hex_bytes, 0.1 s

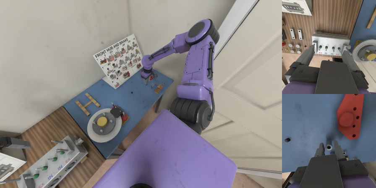R 49 617 543, 0 100 0, 65 0 76, 34. L -485 415 1, 0 100 0, 70 0 72, 94. Base. Head -46 56. Camera 659, 0 83 56, 100 0 0

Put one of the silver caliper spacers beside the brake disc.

7F7800801800800800FFF800800800800800800000800800800800800
